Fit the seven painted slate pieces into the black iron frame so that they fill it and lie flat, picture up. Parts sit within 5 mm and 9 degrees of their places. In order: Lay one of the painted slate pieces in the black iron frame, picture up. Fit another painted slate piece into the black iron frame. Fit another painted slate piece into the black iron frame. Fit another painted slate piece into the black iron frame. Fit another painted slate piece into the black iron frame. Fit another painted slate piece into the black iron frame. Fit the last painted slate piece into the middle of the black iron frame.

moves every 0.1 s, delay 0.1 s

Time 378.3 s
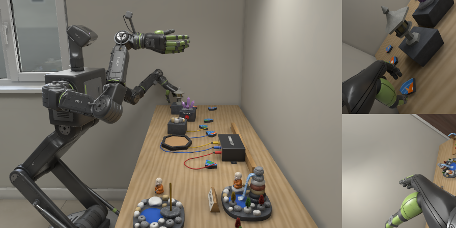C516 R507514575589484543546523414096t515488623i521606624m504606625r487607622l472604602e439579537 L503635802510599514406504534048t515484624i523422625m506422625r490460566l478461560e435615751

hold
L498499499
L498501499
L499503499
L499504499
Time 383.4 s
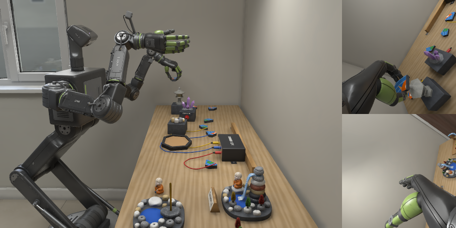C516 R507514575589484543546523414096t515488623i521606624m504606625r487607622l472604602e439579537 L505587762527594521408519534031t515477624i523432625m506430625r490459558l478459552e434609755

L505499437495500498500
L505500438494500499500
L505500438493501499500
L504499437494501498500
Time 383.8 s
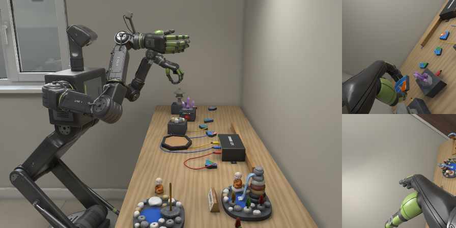C516 R507514575589484543546523414096t515488623i521606624m504606625r487607622l472604602e439579537 L507587735529594515408523532031t515477624i523432625m506430625r490459558l478459552e435610754

L504498437494500498500
L504498439494500499500
L504499444494500499500e513475504
L504499450494500499500e514475502
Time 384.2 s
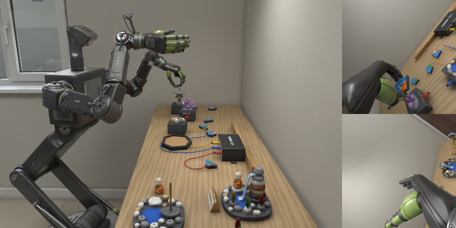C516 R507514575589484543546523414096t515488623i521606624m504606625r487607622l472604602e439579538 L509587709531595508409527531031t515477624i523432625m506430625r490459558l478459552e439603755

L504499454494500499500e517477498
L503499456495500500500e524485491
L503499456495501500500e533500479
L504498452495501500500
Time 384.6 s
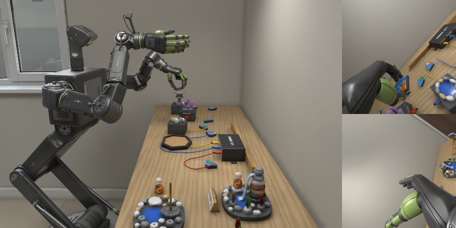C516 R507514575589484543546523414096t515488623i521606624m504606625r487607622l472604602e439579538 L511587689531595501409530528031t515477624i523432625m506430625r490459558l478459552e447593754

L505499445495500501500
L505500439495500502500
L504501437495500502500
L503502438496500502500
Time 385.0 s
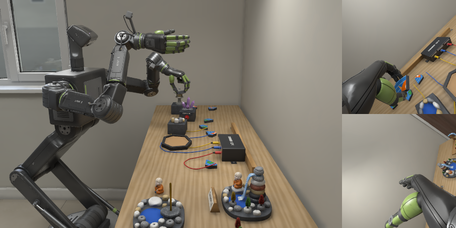C516 R507514575589484543546523414096t515488623i521606624m504606625r487607622l472604602e439579538 L513588665529596493408529526031t515477624i523432625m506430625r490459558l478459552e467598735

L504505440496500502500
L503510448497500502500
L501516463
L500516479
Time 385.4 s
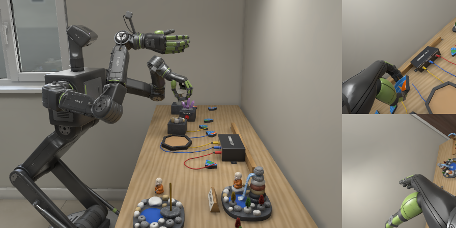C516 R507514575589484543546523414096t515488623i521606624m504606625r487607622l472604602e439579538 L515592641525596489407527525031t515477624i523432625m506430625r490459558l478459552e478600713

L500509492499500500500
hold
L499499501
hold
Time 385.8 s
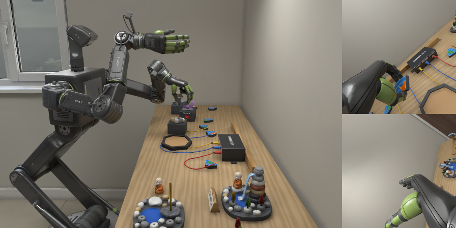C516 R507514575589484543546523414096t515488623i521606624m504606625r487607622l472604602e439579538 L515596638525596488407527524031t515477624i523432625m506430625r490459558l478459552e478603709

hold
hold
L499499501
hold
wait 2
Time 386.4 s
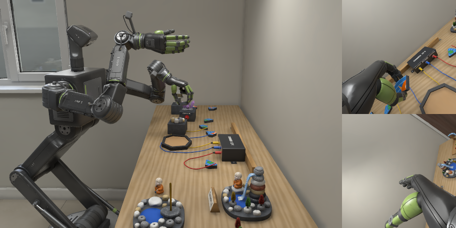C516 R507514575589484543546523414096t515488623i521606624m504606625r487607622l472604602e439579538 L515596638525596488407527525031t515477624i523432625m506430625r490459558l478459552e478603710

L499509487504499502500t499493498r499499500
L501522474508498504500
L502535466512498506500i500503500
L502545466514498508500
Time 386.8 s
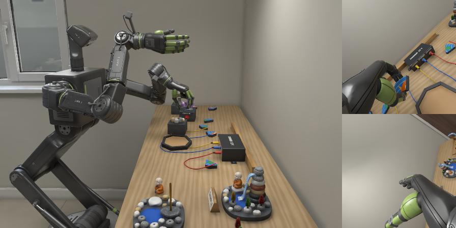C516 R507514575589484543546523414096t515488623i521606624m504606625r487607622l472604602e439579538 L516603631521598496405521525031t514477624i523432625m506430625r490458558l478459552e480604704

L501552474514498509500
L500555484512498508500e497512480
L500549493508499504500
L499538499
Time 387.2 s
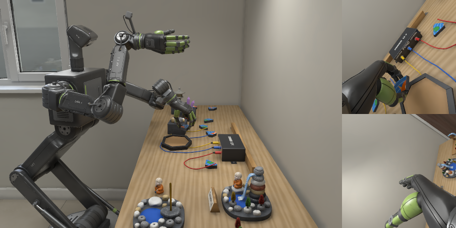C516 R507514574589484543546523414096t515488623i521606624m504606625r487607622l472604602e439579538 L516625622509598516403504524031t514477624i524432626m506429625r490458558l478459552e480608691

L499521501
L499506501
hold
hold
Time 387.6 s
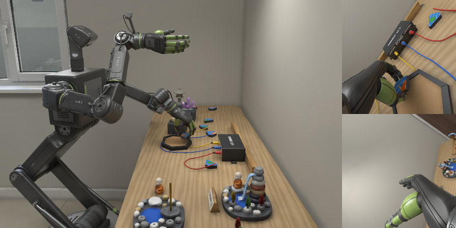C516 R507514575589484543546523414096t515488623i521606624m504606625r487607622l472604602e439579538 L516634622509598517403504525031t514477624i524432626m506429625r490458558l478459552e478612691

Lt501494499
L499499501
L499501500500499500500
L498503500499498499500
L498504500
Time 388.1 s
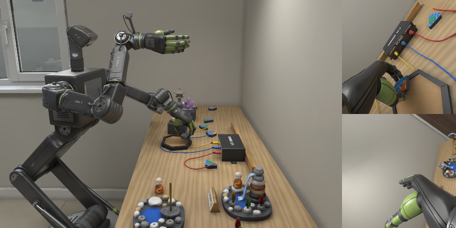C516 R507514575589484543546523414096t515488623i521606624m504606625r487607622l472604602e439579538 L516634622508598517403504524031t515477624i524432626m506430625r490458558l478459552e477612691

L499504500
L499503500
L499503500
L499503500
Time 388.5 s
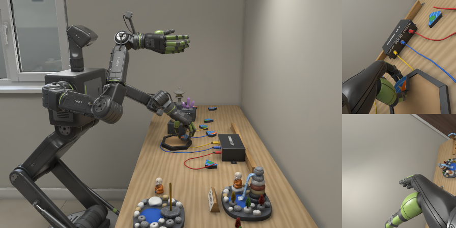C516 R507514575589484543546523414096t515488623i521606624m504606625r487607622l472604602e439579538 L516636622509598517403505523031t515477624i524432626m506430625r490458558l478459552e477614691

L499503501
L499504501
L499504500
hold
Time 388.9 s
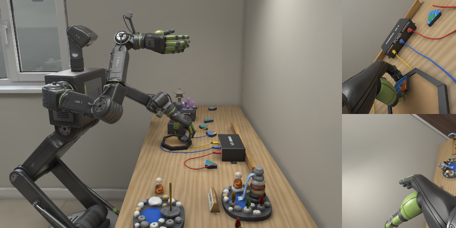C516 R507514575589484543546523414096t515488623i521606624m504606625r487607622l472604602e439579538 L516638622509598516403505523031t515477624i524432626m506430625r490458558l478459552e476614692

L500499500
L500499501
hold
hold
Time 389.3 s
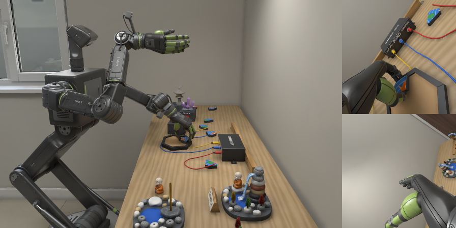C516 R507514574589484543546523414096t515488623i521606624m504606625r487607622l472604602e439579538 L516639622509598516403505523031t515477624i524432626m506430625r490458558l478459552e476615692

Lt501495499
Lt500498500i500501500m500501500
Lt500501500i500499500m500499500
Lt500503500i500497500m500497500
Li500497500m500497500
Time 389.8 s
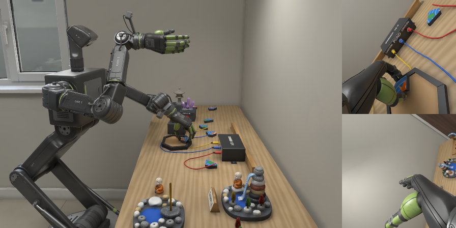C516 R507514575589484543546523414096t515488623i521606624m504606625r487607622l472604602e439579538 L516639622509598516403505523033t515478624i524431626m506429625r490458558l478459552e476615692

Lm500498500
Lt500499500
Lt500499500i500499500
L500496500
L501486501499500499500
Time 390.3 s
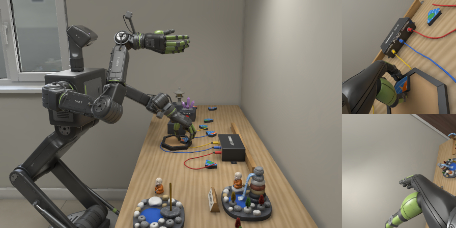C516 R507514575589484543546523414096t515488623i521606624m504606625r487607622l472604602e439579538 L516639622509598516403505523037t515479624i524429626m506426625r490458558l478459552e476615692

L504476504496500498500t500504500i500494500m500497500r500500501l500500501
L516473514488499492500m500496500r500502503l500500503
L528476524480498486500r500502504l500500503
L537483536480497485500r501502504l501502505e487503552
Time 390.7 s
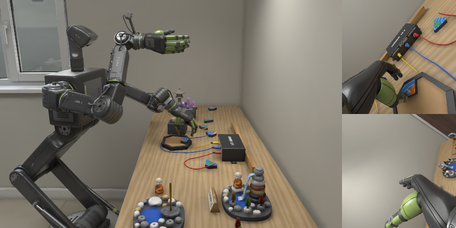C516 R507514574589484543546523414096t515488623i521606624m504606625r487607622l472604602e439579538 L520631623514599508403512522043t515482624i524424626m506424625r490458559l478459553e477613696

L541490543485496487500r500501503l501502503e485500549
L539494549492494491500r500500502l500500502e486497541
L534497552498493495500r500500502l500500502e488494534
L526499557501492497500r500500502e488491533
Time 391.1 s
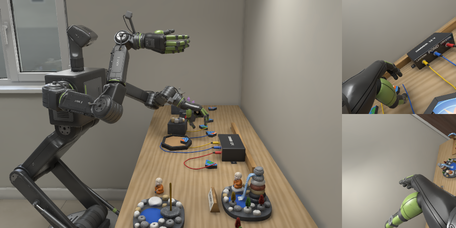C516 R507514575589484543546522414096t515488623i521606624m504606625r487607622l472604602e439579538 L537625640532594489406534511046t515483624i524422626m506422625r490460563l478461558e471613716

L518499560502492499500r500500502e485490534
L509499562502492500500e482488536
L502500563503493502500t500501500
L499505552503494513500
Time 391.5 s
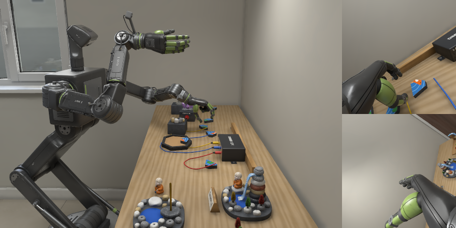C516 R507514575589484543546523414096t515488623i521606624m504606625r487607622l472604602e439579538 L546625666535593494407536501046t515483624i524422626m506422625r490460566l478461559e465609731

L500509536503496524500
L500517518502498524500
L500524504501500517500
L499518499501500509500
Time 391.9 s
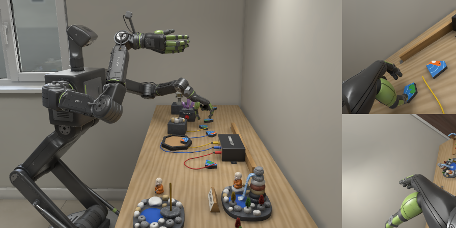C516 R507514575589484543546523414096t515488623i521606624m504606625r487607622l472604602e439579538 L546630683510600499401510496047t515484624i524422626m506422625r490460566l478461559e464604736

hold
hold
hold
hold
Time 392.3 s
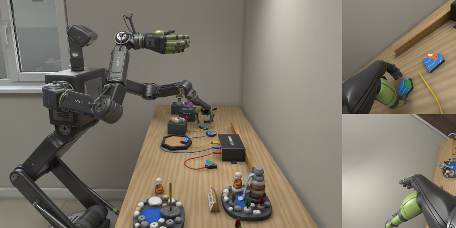C516 R507514575589484543546523414096t515488623i521606624m504606625r487607622l472604602e439579538 L545635683501600500400501496047t515484624i524422626m506422625r490460566l478461559e465604734

hold
L500499499
L500499498
hold
hold
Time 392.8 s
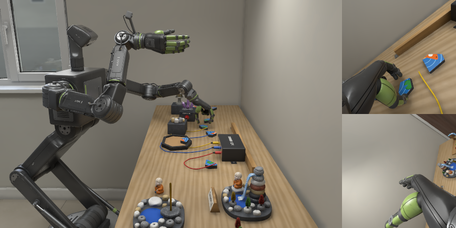C516 R507514575589484543546523414096t515488623i521606624m504606625r487607622l472604602e439579538 L546635683502600500400502496047t515484624i524422626m506422625r490460566l478461559e465605733

hold
L499499500
L499502500
L500504500
L500504500500501500500
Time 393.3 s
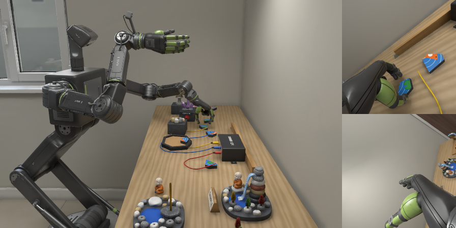C516 R507514575589484543546523414096t515488623i521606624m504606625r487607622l472604602e439579538 L546636683502600500400502496047t515484624i524422626m506422625r490460566l478461559e465605733

L500504499
L499504499
L499504499
L499504500
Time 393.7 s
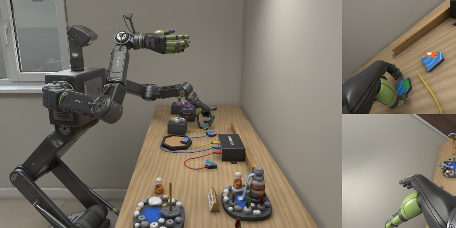C516 R507514575589484543546523414096t515488623i521606624m504606625r487607622l472604602e439579538 L546639683502600500400502497047t515484624i524422626m506422625r490460566l478461559e465606733

L498505500
L498505499
L499504499
L499504499
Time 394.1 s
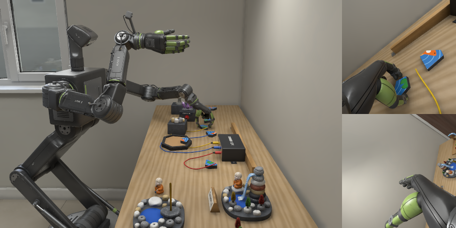C516 R507514575589484543546523414096t515488623i521606624m504606625r487607622l472604602e439579538 L546641683502600500400502497047t515484624i524422626m506422625r490460566l478461559e464607733

L499503500
L499503500
L499503500
L499504499
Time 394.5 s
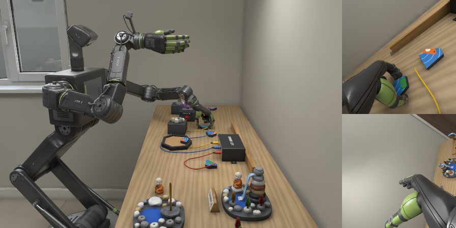C516 R507514575589484543546523414096t515488623i521606624m504606625r487607622l472604602e439579538 L546643683502600500400502497047t515484624i524422626m506422625r490460566l478461559e464607733

L499498499
hold
L499499500
hold
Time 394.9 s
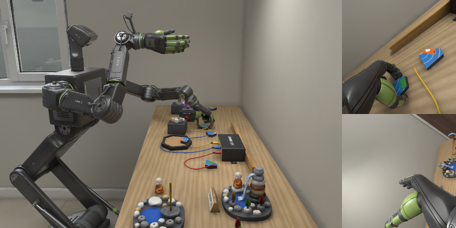C516 R507514575589484543546523414096t515488623i521606624m504606625r487607622l472604602e439579538 L546643683501600500400501497047t515484624i524422626m506422625r490460566l478461559e464607733

hold
hold
L499497500t500495500i500506499m500505500
L498495500
Li500506500m500505500
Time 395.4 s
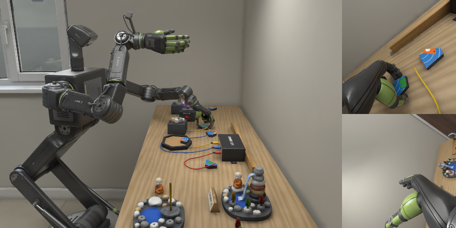C516 R507514575589484543546523414096t515488623i521606624m504606625r487607622l472604602e439579538 L546643683502600500400502497045t515483624i524423626m506424625r490460566l478461559e464607733

L499497499t500497500i500504500m500505500
Lt500502500i500504500m500499500
L499498499500500499500i500505500m500499500
Lt500497500i500501500m500502499
